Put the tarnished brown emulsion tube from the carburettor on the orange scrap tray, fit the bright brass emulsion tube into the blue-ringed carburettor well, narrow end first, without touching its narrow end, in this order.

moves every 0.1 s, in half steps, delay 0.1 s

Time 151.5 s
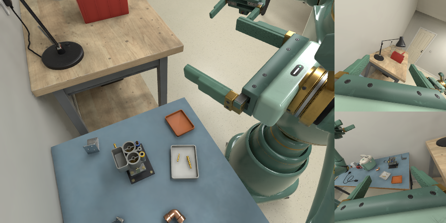C555 R547593406434529431432515572110e615608501 L518549317430508571570482570110e571611253

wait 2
L497502501
L492506504498502499500
L489512507496502499500e492502505
L483516511494502498500e486504510
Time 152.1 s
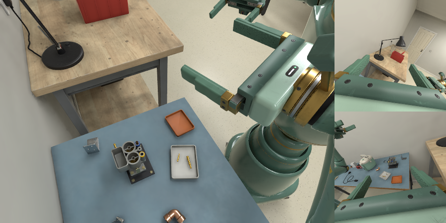C555 R547593406434529431432515572110e615608501 L516550318431509572570483569110e571611254

L478520513493504497500e483502511
L475526516491506496500e483502511
L471532521489506496500e481504512
L469536527486508497500e477504515
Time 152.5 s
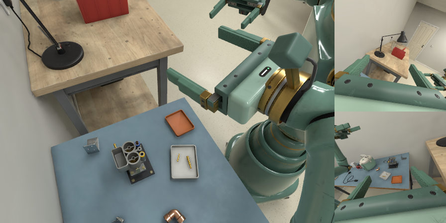C555 R547593406434529431432515572110e615608501 L510556322434516574572486568110e567612256

R502498501 L467542532484510496500e474504518
L466548539482510496500e471500521
L466554545480512497500e471500521
L467558549475514497500e468500522
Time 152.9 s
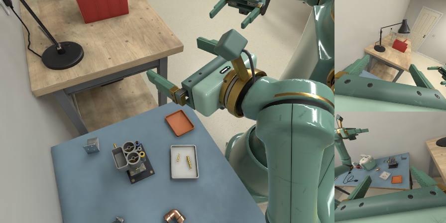C555 R547593406434529431432515572110e615608501 L503567330441528576578493563110e561613260

L467564554474516496500e465498525
L472568558471518498500e466496528
L477572562468520499500e466492528
L481576563466522500500e463490529
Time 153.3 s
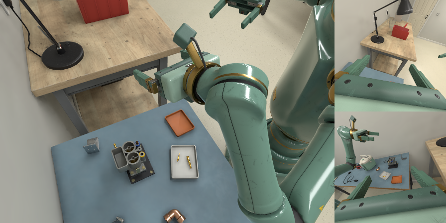C555 R547593406434529431432515572110e615608501 L496582343453546575586504551110e553611266

L483580562463524501500e463488529
L486584559461524502500e463484529
L491586552457526505500
L496586545456528505500
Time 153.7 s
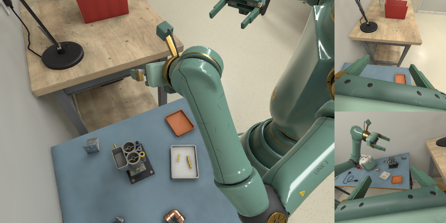C555 R547593406434530431432515572110e615608501 L492601356465567566593518531110e545608273

L497586537455528507500
L496586526453526506500e470472529
L497582514453526506500e473466526
L495578502452526508500e476466525
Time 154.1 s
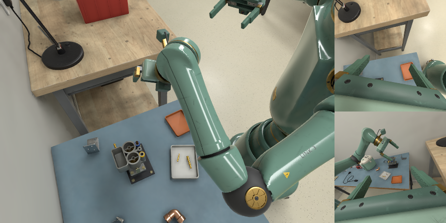C555 R547593406434529431432515572110e615608501 L491620362474586544596528502110e538602280

L492572488450526507500e476466525
L489566477450524507500e478464524
L487558467452522508500e482464521
L482550457452520508500e484464520
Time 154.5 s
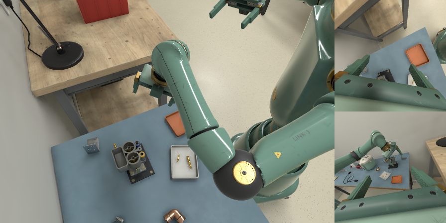C555 R547593406434529431432515572110e615608501 L489635358475596515592529473110e533595285

L480542450453518506500e487466518
L478532445456518505500e487466517
L478522440457514505500e491466514
L478514440460512504500e494468511
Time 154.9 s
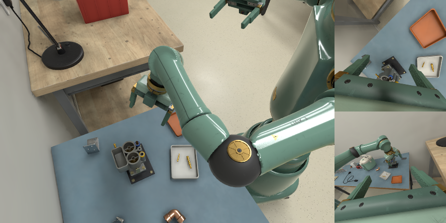C555 R547593406434529431432515572110e615608501 L483643345471595485586519452110e531587288

L477506442463510503500e493470512
L481502444466508504500e494474511
L481498448471506504500e498476506
L483494455476504502500e497480507
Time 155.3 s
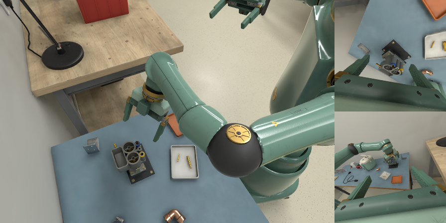C555 R547593406434529431432515572110e615608501 L479645333467587464582508443110e530581290

L487492461478504500500e498482506
L490494469482504502500
L493494478489502502500
L496496488494500500500
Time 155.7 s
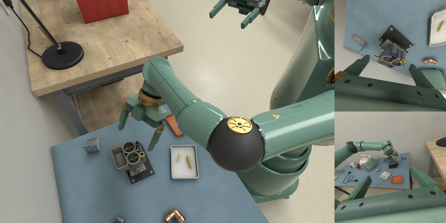C555 R547593406434529431432515572110e615608501 L476643326465581454580501440110e529579291

hold
hold
hold
hold
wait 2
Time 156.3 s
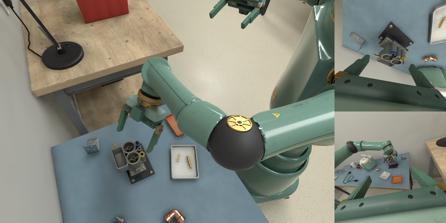C555 R547593406434529431432515572110e615608501 L476643326465581453580500440110e529578291

L503498499
hold
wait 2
L504502501499500502460
L507504505499500502460e498492506
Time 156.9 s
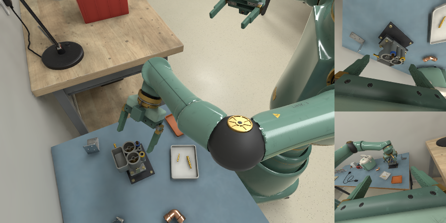C555 R547593406434529431432515572110e615608501 L476643325465581453580500441109e529578291

L509506505500500500460e497492507
L507508505500500500460e498496506
L506510502500500500460e498496506
L506510502500500500488e500492504
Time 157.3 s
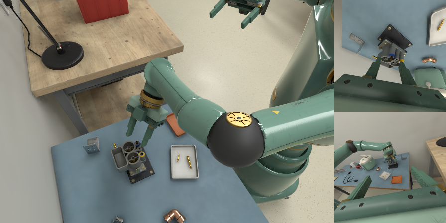C555 R547593406434529431432515572110e615608501 L477645326465581453580500441025e529577293

L504510501e501494503
L504510501e499500504
L502512501e500502500
L500508500
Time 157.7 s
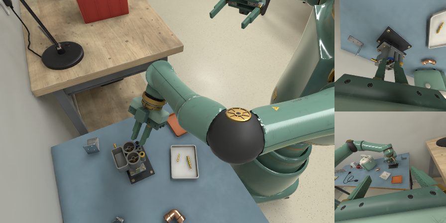C555 R547593406434529431432515572110e615608501 L478648327465581453580500440022e529577294

L501504498
hold
hold
hold
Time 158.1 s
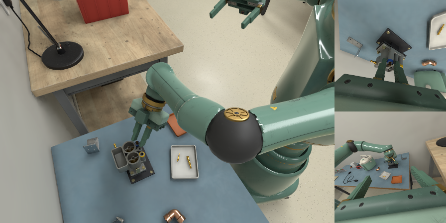C555 R547593406434529431432515572110e615608501 L478649327465581453580500440022e529577294

L502498501500500500494
hold
L500498500500500500494
hold
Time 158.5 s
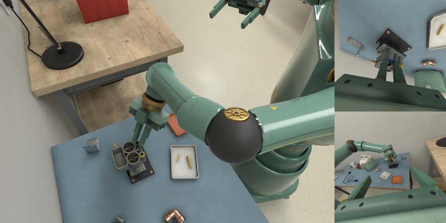C555 R547593406434529431432515572110e615608501 L478649327465581453580500440010e529577294

L501500498500500500497
hold
L501502498500500500497
hold
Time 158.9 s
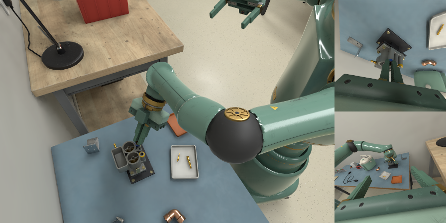C555 R547593406434529431432515572110e615608501 L478648327465581453580500440006e529577294

hold
hold
L501488498
L501470498
L500452500
